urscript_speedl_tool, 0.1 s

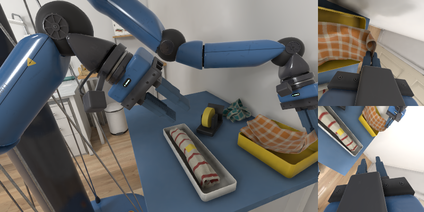R 21 141 281, 72 70 6, 69 -69 -21, 29. L 384 276 349, 21 85 -48, 35 -52 -78, 8. Base. Camera 397, -4 42 91, 100 10 0

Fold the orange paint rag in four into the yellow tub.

speedl(in_tool([0.000, 0.000, 0.000, 0.00, 0.00, 0.00]), a=5) # right
rq_move(177) # right
speedl(in_tool([0.006, 0.012, 0.034, 0.00, 0.00, 0.00]), a=5) # left
rq_move(241) # left
set_base([0.000, 0.000, 0.00])
